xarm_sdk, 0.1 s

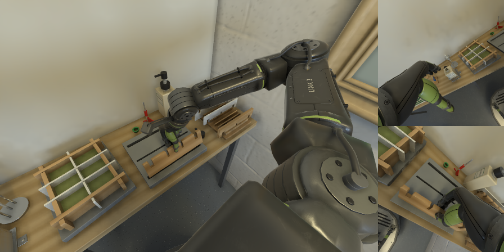R 383 -244 848, -28 1 -96, 96 -4 -28, 7, tips 15 34 124, 23 56 126, 6 56 125, -10 43 56, -22 41 51. L 250 260 1176, 0 0 -100, -100 0 0, 96, tips 15 12 123, 21 -106 124, 4 -106 125, -13 -107 122, -28 -104 102. Base. Head -41 47. Camera 80 -52 1338, 51 -45 -73, -66 -75 0
right.set_servo_cartesian([382.8, -244.4, 847.8, -163.5, 0.1, 87.5])
right.set_gripper_position(66)
right.move_thumb(14.9, 33.9, 124.0)
right.move_index(23.3, 56.3, 125.9)
right.move_middle(6.4, 56.3, 125.5)
right.move_ring(-10.0, 43.3, 55.7)
right.move_little(-21.8, 41.5, 51.1)
left.set_servo_cartesian([249.8, 259.6, 1176.2, -180.0, -0.1, -90.0])
left.set_gripper_position(850)
left.move_thumb(15.0, 12.0, 123.1)
left.move_index(21.1, -105.6, 124.2)
left.move_middle(4.0, -106.2, 125.3)
left.move_ring(-12.6, -106.9, 121.5)
left.move_little(-28.2, -104.4, 102.2)
base.move(0.0, 0.0, 0.0)
head.move(-41.0, 47.1)

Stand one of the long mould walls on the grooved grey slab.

right.set_servo_cartesian([383.1, -244.0, 846.6, -163.8, 0.1, 87.3])
right.set_gripper_position(0)
right.move_thumb(16.8, 45.9, 119.9)
right.move_index(22.1, 49.7, 123.6)
right.move_middle(5.5, 50.6, 123.3)
right.move_ring(-10.2, 43.6, 55.5)
right.move_little(-21.4, 41.5, 51.1)
left.set_servo_cartesian([249.7, 259.4, 1176.3, -180.0, -0.1, -90.0])
base.move(-0.1, -0.1, 0.0)
